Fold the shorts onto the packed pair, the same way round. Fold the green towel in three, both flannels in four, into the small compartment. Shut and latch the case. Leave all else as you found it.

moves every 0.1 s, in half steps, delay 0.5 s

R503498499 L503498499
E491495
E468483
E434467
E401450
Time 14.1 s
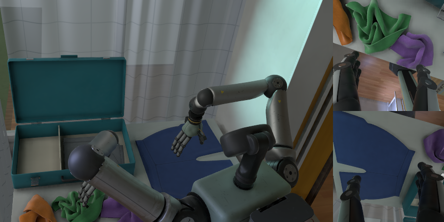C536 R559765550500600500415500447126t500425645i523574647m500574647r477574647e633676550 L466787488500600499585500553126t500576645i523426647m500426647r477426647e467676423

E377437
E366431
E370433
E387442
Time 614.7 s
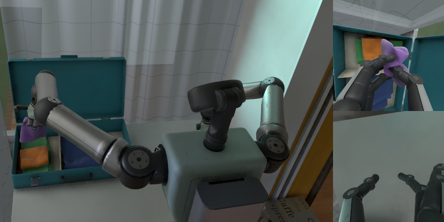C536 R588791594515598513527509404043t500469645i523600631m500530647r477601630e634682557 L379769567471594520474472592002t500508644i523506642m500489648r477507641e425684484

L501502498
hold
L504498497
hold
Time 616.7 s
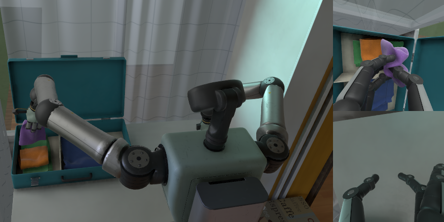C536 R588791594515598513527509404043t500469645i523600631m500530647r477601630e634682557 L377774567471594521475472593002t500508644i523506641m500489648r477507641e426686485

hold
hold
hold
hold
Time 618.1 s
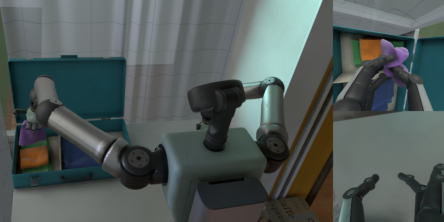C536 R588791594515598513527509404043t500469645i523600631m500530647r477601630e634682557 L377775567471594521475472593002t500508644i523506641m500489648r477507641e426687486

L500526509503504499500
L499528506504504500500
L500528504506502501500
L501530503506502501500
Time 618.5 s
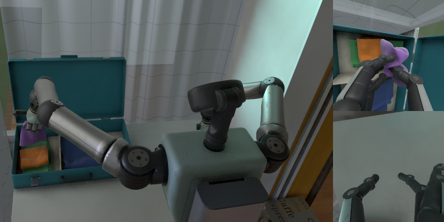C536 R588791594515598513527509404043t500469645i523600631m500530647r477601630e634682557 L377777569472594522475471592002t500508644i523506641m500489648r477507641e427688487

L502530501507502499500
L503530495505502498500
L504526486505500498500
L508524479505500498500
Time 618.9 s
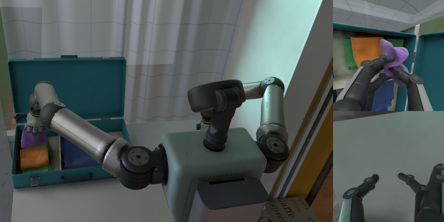C536 R588791595515598513527509404043t500469645i523600631m500530647r477601630e634682557 L377784572474593525478469593002t500508644i523506641m500489648r477507641e427693489

L510522474505502498500
L509522471505502498500
L508522473504502497500
L508522473502502496500
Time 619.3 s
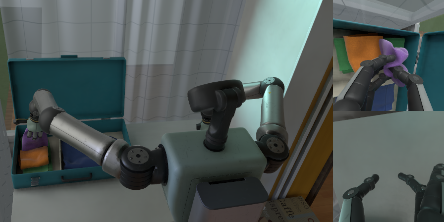C536 R588791594515598513527509404043t500469645i523600631m500530647r477601630e634682557 L376790573475592528478466591002t500508644i523506641m500489648r477507641e426697488

L510518474502500496500
L509518471502500496500
L510518474
L509520471499502497500
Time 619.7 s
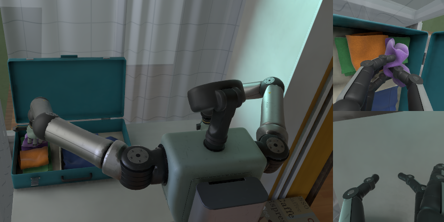C536 R588791594515598513527509404043t500469645i523600631m500530647r477601630e634682557 L378797568477592532478463590002t500508644i523506641m500489647r477507641e423699481

L509518471495500496500
L509518471494500495500
L509516476494500495500
L508514477493500497500
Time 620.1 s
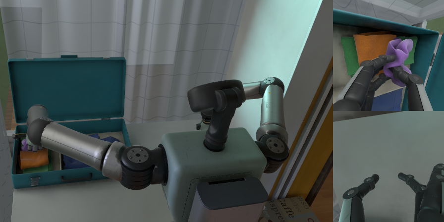C536 R588791595515598513527509404043t500469645i523600631m500530647r477601630e634682557 L379802563479592533477463590002t500508644i523506641m500489648r477507641e420700476

L509510482491500496500
L507506486491500496500
L505504489493500497500
L504504491495500497500
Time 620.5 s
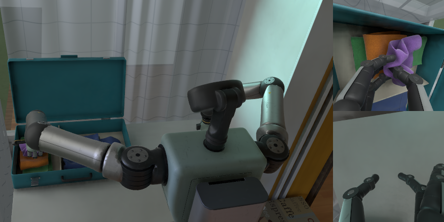C536 R588791594515598513527509404043t500469645i523600631m500530647r477601630e634682557 L381806557482593531477466591002t500508644i523506641m500489648r477507641e419702473

L503502493496500498500
L504500495496500498500
hold
L504498497
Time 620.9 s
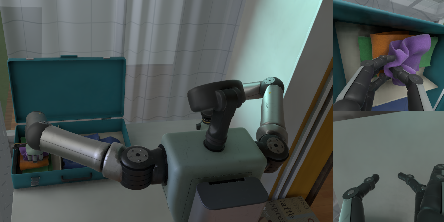C536 R588791594515598513527509404043t500469645i523600631m500530647r477601630e634682557 L382809553485596525476472593002t500508643i523506641m500488648r477507641e420702474

L502498496
hold
hold
hold
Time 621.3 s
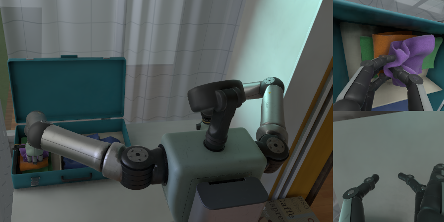C536 R588791594515598513527509404043t500469645i523600631m500530647r477601630e634682557 L382810552487597522475475594002t500508643i523506641m500488648r477507641e420703476

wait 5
L504496497498500499500t500478487i500502499r500503499
L504496495496500498500t500485492i500497501m500515494r500498501
L503496495494500499500t500498499i500486505m500504498r500487504
L503496495494500499500t500502501i500485505m500503498r500485504
L504494495t500507502i500482505m500500499r500482504
L504494495496502498500t500505502m500503498
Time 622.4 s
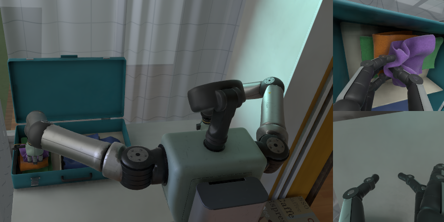C536 R588791594515598513527509404043t500469645i523600631m500530647r477601630e634682557 L382810552487597522475476594002t500508643i523506641m500488648r477507641e421703476

L503494495495500497500t500508501i500492501m500500498r500487502
L504496495494500499500t500505501i500499500m500500499r500496501
L504496495496500500500t500508500i500497500m500496499r500497500
L504496495496500498500t500505500i500499500m500497500r500502499
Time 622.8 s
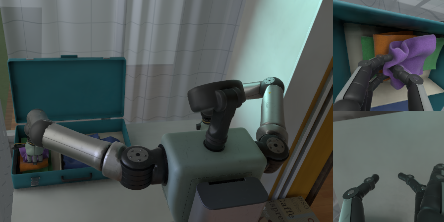C536 R588791594515598513527509404043t500469645i523600631m500530647r477601630e634682557 L382810551487598518474479594005t500509644i523497644m500487648r477498644e421703478

L503496495496500498500t500508500i500495500m500495501r500498500
L503496495496500500500t500505500i500498500m500498501r500499500
L504494495496500500500t500507500i500495500m500495501r500495500
L504494495496500498500t500504500i500498500m500497500r500498500
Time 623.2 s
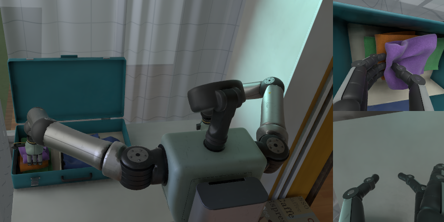C536 R588791594515598513527509404043t500469645i523600631m500530647r477601630e634682557 L382809550489598515474483595011t500516645i523486647m500487646r477483647e422702480

L504494495495500497500t500506499i500495500m500494500r500495500
L504496495494500499500t500504500i500497500m500497500r500498500
L504496495496500500500i500494500m500495500r500494500
L503496495496500500500t500499500i500497500r500497500
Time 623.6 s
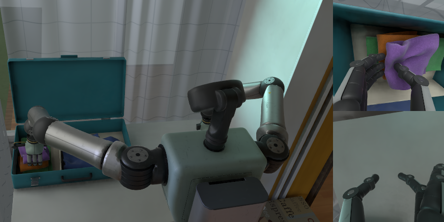C536 R588791594515598513527509404043t500469645i523600631m500530647r477601630e634682557 L382809549489599512474486596021t500522645i523483647m500483647r477483647e423702482

L503494495496500498500t500502500i500494500m500494500r500494500
L504496495496500498500t500505500i500492500m500492500r500492500
L504496495t500506500m500493500r500492500
hold
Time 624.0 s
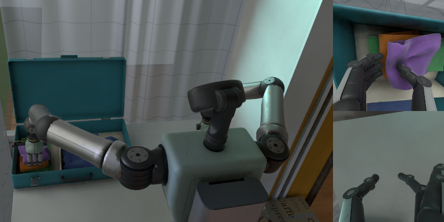C536 R588791594515598513527509404043t500469645i523600631m500530647r477601630e634682557 L383808549491599508474490596031t500527645i523479647m500479647r477479647e424702484

hold
Lt500501500r500500499
L502490496t500503500i500497500m500497500r500498500
L503480495499500502500r500498500
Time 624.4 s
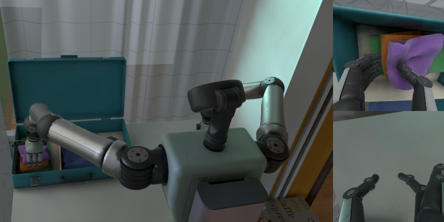C536 R588791594515598513527509404043t500469645i523600631m500530647r477601630e634682557 L383808548492599505474493596038t500529645i523473647m500473647r477473647e426702486

L506470492
L509462491499500502500
L507460490
L507460490501500503500
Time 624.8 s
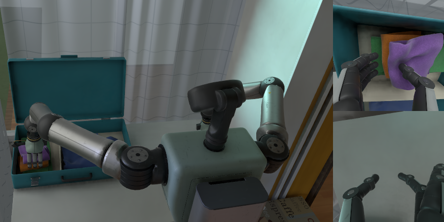C536 R588791594515598513527509404043t500469645i523600631m500530647r477601630e634682557 L383808548491600505474493596047t500533645i523468647m500468647r477468647e425702486

L506460492502500505500
L507460490502500505500
L508460488504500506500
L508460488503500508500
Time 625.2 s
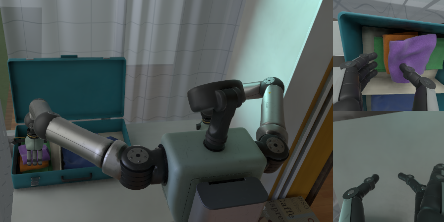C536 R588791594515598513527509404043t500469645i523600631m500530647r477601630e634682557 L384802547490599505474493596051t500535645i523466647m500466647r477467647e424699483

L507462490504500506500
L508466493504500506500
L506476492
L505482494501500503500
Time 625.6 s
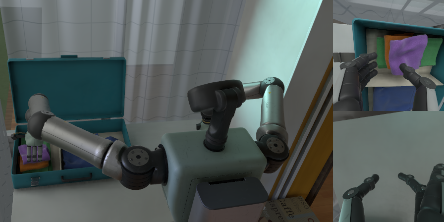C536 R588791594515598513527509404043t500469645i523600631m500530647r477601630e634682557 L384795545487599506475491596052t500535645i523466647m500466647r477466647e421694478

L504488497
hold
hold
hold
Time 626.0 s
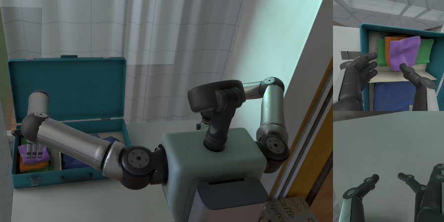C536 R588791594515598513527509404043t500469645i523600631m500530647r477601630e634682557 L385787543482598509475487596052t500535645i523466647m500466647r477466647e419690470

L504498497 B503500500
B512500500
B524501501
B535501501
B539501501
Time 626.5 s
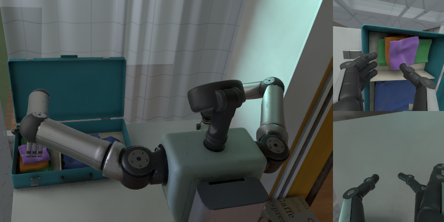C536 R588791594515598513527509404043t500469645i523600631m500530647r477601630e634682557 L385785543481598509475486596052t500535645i523466647m500466647r477466647e418689469

B538501501
B531501501
B520501501
hold
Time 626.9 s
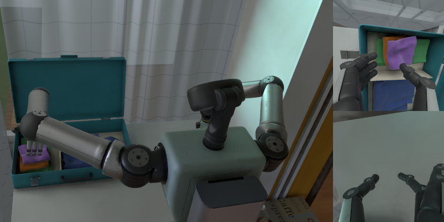C536 R587790597514598513527509404043t500469645i523600631m500530647r477601630e632682562 L385784545481598510475486596052t500535645i523466647m500466647r477466647e417689474

hold
hold
hold
hold
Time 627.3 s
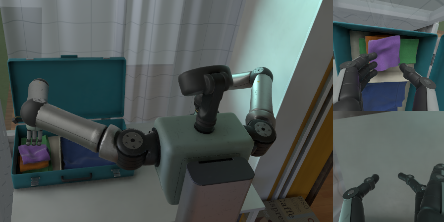C536 R581792616515598512527508404043t500469645i523600631m500530647r477601630e628682577 L379786563481598508475487596052t500535645i523466647m500466647r477466647e412689488

hold
hold
hold
hold
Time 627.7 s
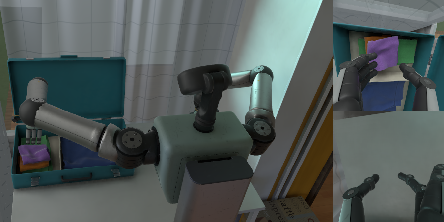C536 R581790615514598513527509404043t500469645i523600631m500530647r477601630e627682579 L379784562481598509475486596052t500535645i523466647m500466647r477466647e411689489

hold
Lt500498500i500503500m500503500r500503500
L504500500t500494500i500506500m500506500r500506500
L507502499t500491500i500510500m500510500r500509500
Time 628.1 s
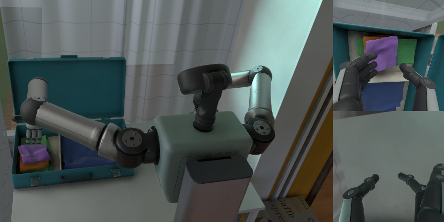C536 R580792617515598513527508404043t500469645i523600631m500530647r477601630e627682579 L378785564481598509475487596052t500535645i523466647m500466647r477466647e412689490

L507502499498500499500t500488500i500511500m500511500r500511500
L507502499499500497500t500488500i500512500m500512500r500512500
L511506501499500497500t500491500i500508500m500508500r500508500
L515510501497500496500t500493498i500505499m500505499r500504499
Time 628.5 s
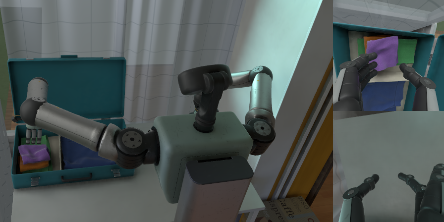C536 R580791616514598513527509404043t500469645i523600631m500530647r477601630e627682579 L378785563481598509475486596051t500535645i523466647m500466647r477467647e412689490

L517514501498500495500t500499500r500502500
L518518500498500495500t500497500i500503500m500503500r500503500
L516520499496500494500t500495499i500503499m500503499r500503499
L515522501496500494500t500485494i500508497m500508497r500508497
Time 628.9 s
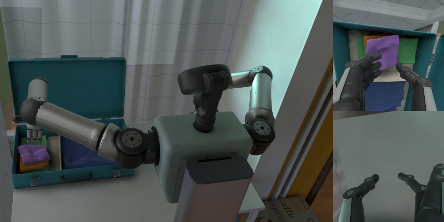C536 R580791616514598513527509404043t500469645i523600631m500530647r477601630e627682579 L379786564482598508475487596030t500525645i523478647m500478647r477478647e412690490

L514524502496502494500t500499500i500501500m500501500r500501500
L513526502497500492500t500497499i500502500m500502500r500502500
L511526501496500494500t500492497i500505499m500505499r500505499
L509528500494500493500t500502501i500499500m500499500r500499500
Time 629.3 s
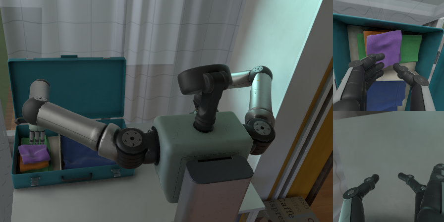C536 R580791616514598513527509404043t500469645i523600631m500530647r477601630e627682579 L382790564486599507474490596019t500520644i523483646m500483646r477482647e412691493

L509528500494500493500t500505503i500498501m500497501r500498501
L507528499495500496500i500496502m500496502
L503524499497500496500
L504520497t500502501
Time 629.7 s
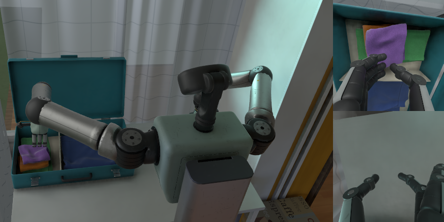C536 R580791616514598513527509404043t500469645i523600631m500530647r477601630e627682579 L385795565491600504474494596009t500513643i523486646m500486646r477486646e414694497

L504518497
L503512499
L503508499
L503506499
